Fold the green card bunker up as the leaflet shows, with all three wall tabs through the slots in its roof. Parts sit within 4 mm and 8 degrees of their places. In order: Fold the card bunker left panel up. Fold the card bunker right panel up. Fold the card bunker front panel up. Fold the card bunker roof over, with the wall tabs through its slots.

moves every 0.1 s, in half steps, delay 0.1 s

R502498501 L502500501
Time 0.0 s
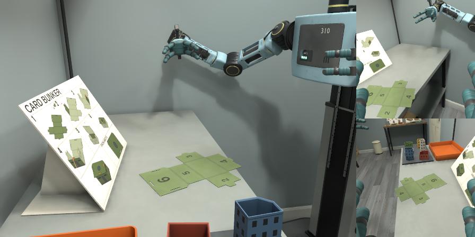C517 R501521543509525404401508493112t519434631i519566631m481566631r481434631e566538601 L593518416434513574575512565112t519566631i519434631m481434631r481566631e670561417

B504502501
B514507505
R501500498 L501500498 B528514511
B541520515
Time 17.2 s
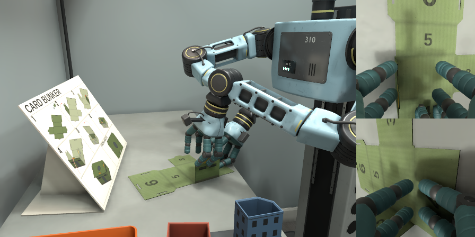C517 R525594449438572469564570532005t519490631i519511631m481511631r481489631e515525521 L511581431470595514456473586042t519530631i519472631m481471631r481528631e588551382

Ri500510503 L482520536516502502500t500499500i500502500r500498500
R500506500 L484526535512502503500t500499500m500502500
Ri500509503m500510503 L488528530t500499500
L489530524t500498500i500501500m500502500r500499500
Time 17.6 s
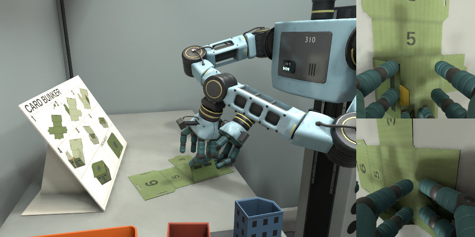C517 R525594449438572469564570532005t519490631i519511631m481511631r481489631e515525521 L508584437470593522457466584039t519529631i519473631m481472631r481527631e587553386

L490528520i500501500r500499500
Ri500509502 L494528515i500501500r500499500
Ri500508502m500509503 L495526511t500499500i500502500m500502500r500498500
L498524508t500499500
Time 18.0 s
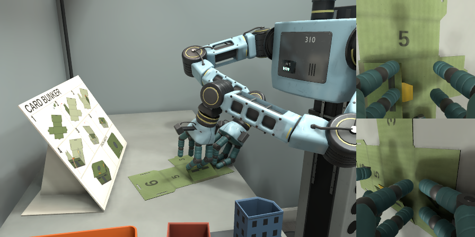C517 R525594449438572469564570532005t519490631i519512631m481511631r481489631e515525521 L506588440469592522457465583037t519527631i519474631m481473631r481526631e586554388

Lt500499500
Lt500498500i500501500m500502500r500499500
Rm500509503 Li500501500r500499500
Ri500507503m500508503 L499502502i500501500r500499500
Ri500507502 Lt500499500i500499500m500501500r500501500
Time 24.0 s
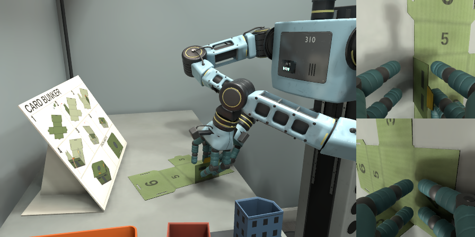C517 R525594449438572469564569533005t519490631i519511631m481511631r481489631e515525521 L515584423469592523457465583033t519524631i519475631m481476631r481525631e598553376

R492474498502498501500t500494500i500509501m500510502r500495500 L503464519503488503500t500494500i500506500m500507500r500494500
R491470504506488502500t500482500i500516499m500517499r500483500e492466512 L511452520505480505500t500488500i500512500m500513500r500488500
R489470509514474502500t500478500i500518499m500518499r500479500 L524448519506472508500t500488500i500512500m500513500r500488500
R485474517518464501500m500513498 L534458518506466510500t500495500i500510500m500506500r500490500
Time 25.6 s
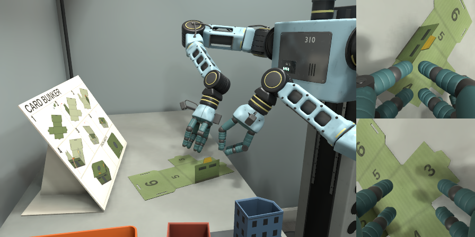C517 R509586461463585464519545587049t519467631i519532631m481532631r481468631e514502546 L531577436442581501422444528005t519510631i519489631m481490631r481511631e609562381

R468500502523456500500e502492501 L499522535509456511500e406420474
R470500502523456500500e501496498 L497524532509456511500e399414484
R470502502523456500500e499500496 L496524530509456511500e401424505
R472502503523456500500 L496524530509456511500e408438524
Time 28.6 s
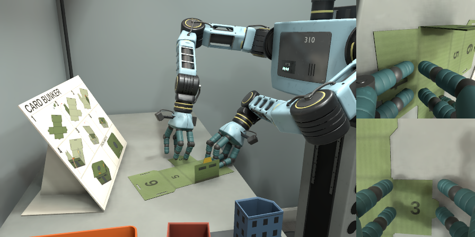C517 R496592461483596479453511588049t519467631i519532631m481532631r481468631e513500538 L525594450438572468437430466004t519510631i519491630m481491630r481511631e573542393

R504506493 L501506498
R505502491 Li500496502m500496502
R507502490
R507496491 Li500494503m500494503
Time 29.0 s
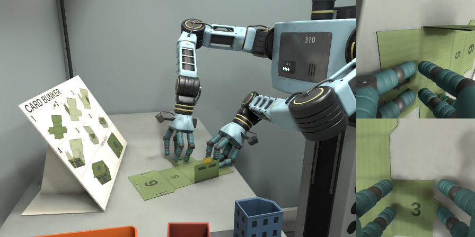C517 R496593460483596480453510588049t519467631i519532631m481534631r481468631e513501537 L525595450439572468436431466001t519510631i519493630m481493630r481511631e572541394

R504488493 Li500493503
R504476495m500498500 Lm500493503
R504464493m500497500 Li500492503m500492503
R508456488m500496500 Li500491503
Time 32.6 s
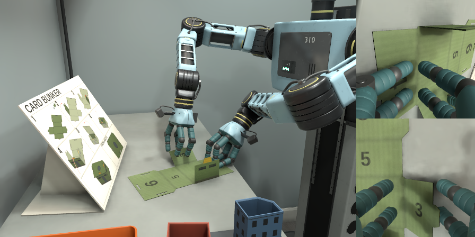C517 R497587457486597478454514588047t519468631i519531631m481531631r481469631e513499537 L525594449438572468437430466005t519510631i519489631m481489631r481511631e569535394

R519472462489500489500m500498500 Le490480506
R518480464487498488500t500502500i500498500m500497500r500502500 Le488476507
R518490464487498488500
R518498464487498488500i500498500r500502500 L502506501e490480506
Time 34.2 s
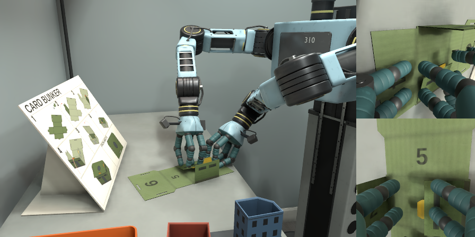C517 R506590440501593462457534583033t519475631i519524631m481524631r481477631e512507530 L525593449438572468437430466007t519510631i519488632m481488632r481511631e564524398

Rm500501500 Lm500492502
Li500491503
R502500499 Li500491503
Li500492503m500493502
Li500492502
Rm500501500
R501500498 Li500492502m500494502
Rm500501501
R503500497 Li500493502m500494502
Rm500501501
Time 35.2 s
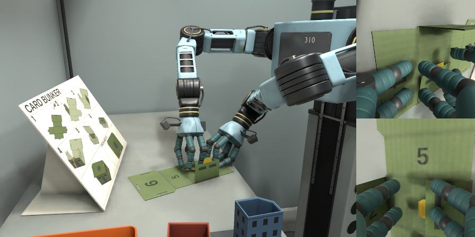C517 R507591440501593463457534583032t519475631i519524631m481524631r481476631e512507529 L525594449438572468437430466006t519510631i519489632m481488632r481511631e564524398

L502504499m500495502
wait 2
Li500494501m500495501
hold
Lm500496501
R503502497
Rm500499500
Li500495502
hold
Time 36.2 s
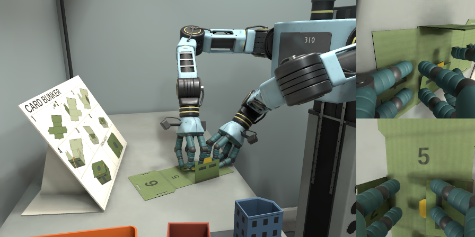C517 R507590439501593463457534583032t519475631i519524631m481525631r481476631e512507529 L525594449438572468437430466005t519510631i519489631m481489631r481511631e564524397

Lm500497502
R501498498
R500490500 Lm500497501
R498480506
R495470511 Li500495501
R493466519
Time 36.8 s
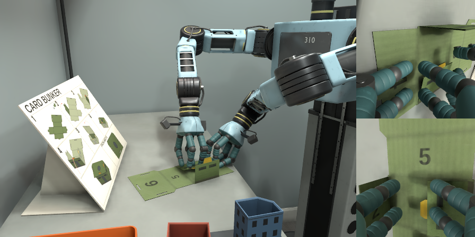C517 R507589439501593462457534583032t519475631i519524631m481524631r481476631e512506529 L525594449438572468436431466005t519510631i519489631m481489631r481511631e564524397

R489466524 Lm500497501
R485474533 Li500496502
R480490542
R475506551
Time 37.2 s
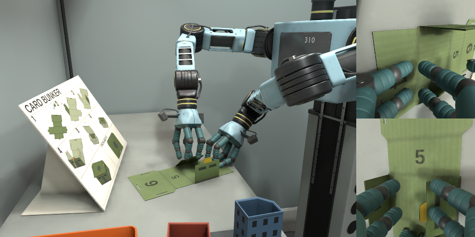C517 R505584443501593462457535583032t519475631i519524631m481524631r481476631e513504534 L525594449438572468436431466005t519510631i519489631m481489631r481511631e564524397

R471516560
R474516557
R481508545 Li500496501m500498501
R488500530
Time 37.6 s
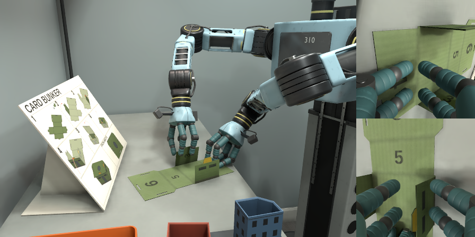C517 R500586451501593462457535583032t519475631i519524631m481524631r481476631e513505541 L525594449439572468436431466005t519510631i519489631m481489631r481511631e564524397

R493496519
R494496513e502490507
R496496507e501492502
R498496506
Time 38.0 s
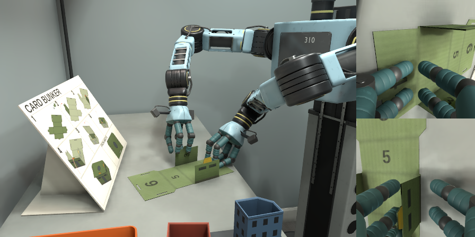C517 R498586455501593462457535583032t519475631i519524631m481524631r481476631e514505545 L525594449439572468436431466005t519510631i519489631m481489631r481511631e564524397

hold
hold
hold
hold
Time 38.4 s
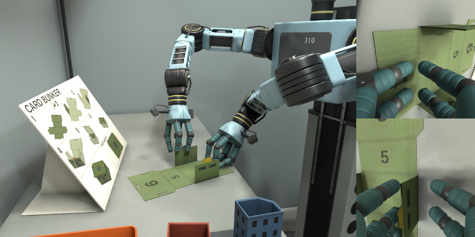C517 R498585456501593462457535583032t519475631i519524631m481524631r481476631e514504545 L525594449439572468436431466005t519510631i519489631m481490631r481511631e564524397

R500500500
hold
hold
hold
hold
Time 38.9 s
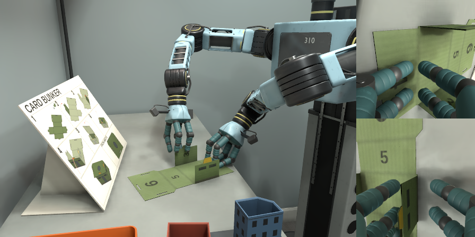C517 R498586456501593462457534583032t519475631i519524631m481524631r481476631e514504545 L525594449439572468436431466005t519510631i519489631m481490631r481511631e564524397

R505496495
R507490490
R507474483504500501500 Li500496501m500498500
R502460480508498500500t500506500i500495500m500495500r500505500
R497450474514498502500
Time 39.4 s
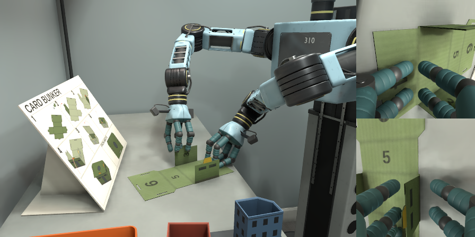C517 R498584455501593463457534583032t519475631i519524631m481524631r481476631e514504545 L525594449439572468436431466005t519510631i519489631m481490631r481511631e564524397

R493450467520498502500t500506500m500495500
R494460455529498502500t500504500i500496500m500496500r500505500
R495478443535498501500i500499500r500501500
R500500432539496503500t500505500i500496500m500495500r500504500 Li500497502
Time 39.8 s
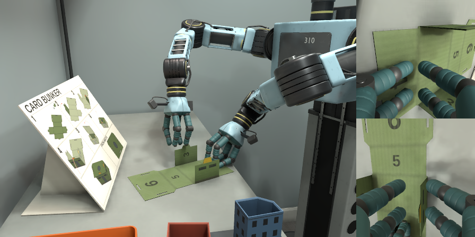C517 R497577451501596471456526586021t519482631i519519631m481519631r481481631e513500537 L525594449439572468436431466005t519510631i519489631m481490631r481511631e564524397

R505520429539496503500t500506500i500496500m500495500r500504500 Lm500498501
R511540432532496503500t500506500i500496500m500495500
R514556442526498503500i500496500m500495500r500504500 Li500496502
R512570458518500503500i500496500r500504500
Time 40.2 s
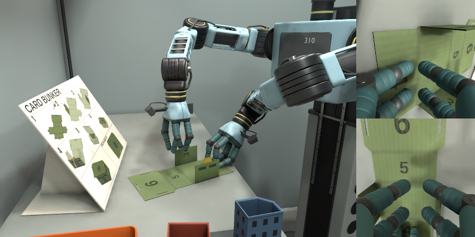C517 R497579441501600492454508588011t519488631i519515631m481514631r481485631e515501516 L525594449439572468436431466004t519510631i519490631m481489631r481511631e564524398

R508578473510500503500t500502499i500499500m500498499r500501500 Lm500498501
R506572487i500499499m500498499r500501499 L502498501
R504560495t500500499i500498500m500499500r500502500 L502492501i500496501
R502542499t500499500 L502484501m500498501
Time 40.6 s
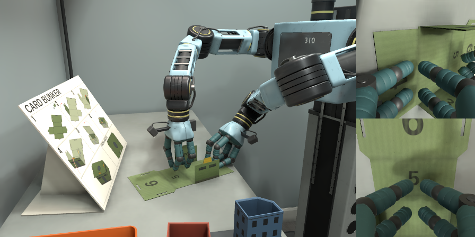C517 R498590435500600500453500588006t519490631i519513631m481511631r481487631e517508505 L525594449439572468436431466004t519510631i519490632m481489631r481511631e564524398

R502528501 L503476503t500506500i500491501m500494501r500505500
L510474515504500493500t500511500i500490499m500491500r500510500
L519474528508500486500i500493499m500492499
L521482535510500480500t500506500
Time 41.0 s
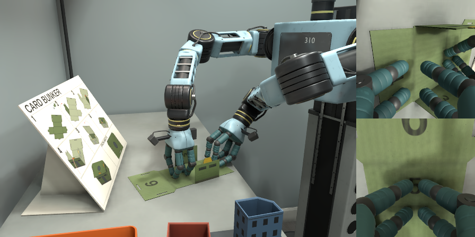C517 R498595435499600500453500588005t519490631i519511631m481510631r481489631e518511504 L525591450439572468436431466016t519515631i519483632m481484632r481514631e564523397

L523490538510500480500
Rr500501501 L520498533509498482500
Ri500499500m500499500r500501500 L518502526508498486500
hold
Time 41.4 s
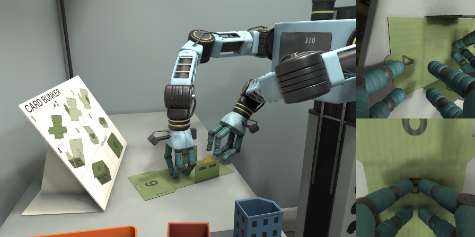C517 R498595435500600500453500588005t519490631i519511631m481510631r481489631e518511503 L529589455447580472430440462026t519521631i519479631m481480631r481521631e563523398

Rm500500501 L506502508504500495500
hold
Ri500500501r500501501
hold
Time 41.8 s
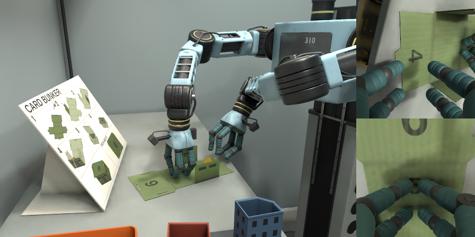C517 R498595435500600500453500588004t519490631i519510631m481510631r481489631e518511503 L530589458450583474427444461026t519521631i519479631m481479631r481521631e563524399

hold
R500500500500500500500
hold
Rr500501500
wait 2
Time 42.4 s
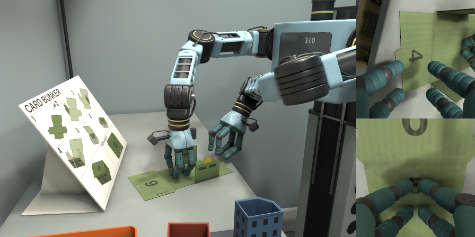C517 R498595435500600500453500588004t519490631i519510632m481510631r481490631e518511503 L530590457451583474427444461026t519521631i519479631m481479631r481521631e563524399

R503508503i500500499 L497498495497500503500
R503512505499500502500m500501500 L496498491496502505500
R503514505 L499498496497502503500
Rm500501500 L505500504501502498500
L506502508
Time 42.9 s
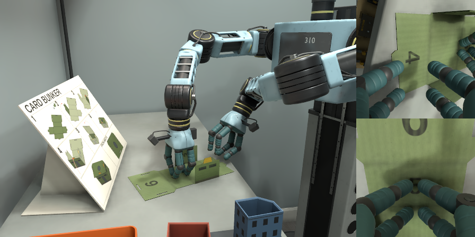C517 R498595435499600500453500588004t519490631i519510631m481510631r481490631e518511503 L530589457449582473428442462026t519521631i519479631m481479631r481521631e563523398

L504502507503500497500
hold
R503512505499498502500
hold
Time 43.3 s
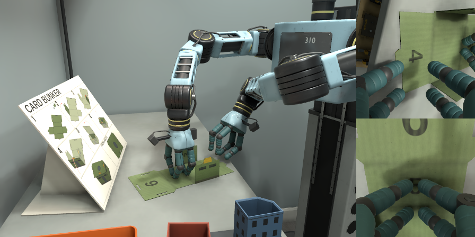C517 R498595435499600500453500588004t519490631i519510631m481511631r481490631e518511503 L530589458450583474427444461026t519521631i519479631m481479631r481521631e563524399

Rr500500501
Rm500500501
hold
hold
Rr500500501
L499500502
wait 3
Rr500500501 L500508500499500498500
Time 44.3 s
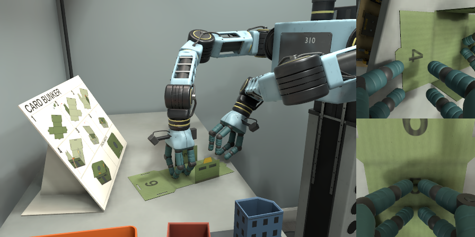C517 R498595435499600499453500588004t519490631i519510631m481510631r481490631e518511504 L530590458450583474427444461026t519521631i519479631m481479631r481521631e563524399

L501516498
Rm500501501 L499522498
L499520498
L496514499
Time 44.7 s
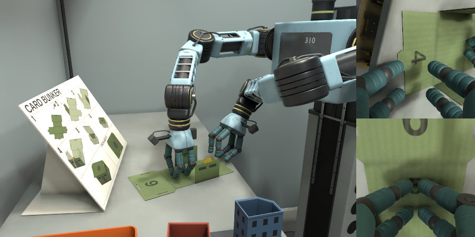C517 R498595435499600499453500588004t519490631i519510631m481510631r481490631e518511504 L530592457451583474426444461026t519521631i519479631m481479631r481521631e563525399

L496508499
L492504498
L491500495i500499500
L493494496
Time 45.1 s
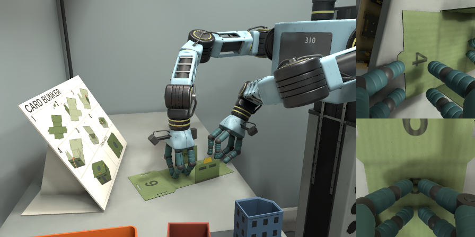C517 R499595435499600499453500588004t519490631i519510631m481510631r481490631e518511504 L530593457451583474426445461025t519521631i519480631m481480631r481521631e564525399

L493488496
L493476496
L493466496
L487458494i500504500
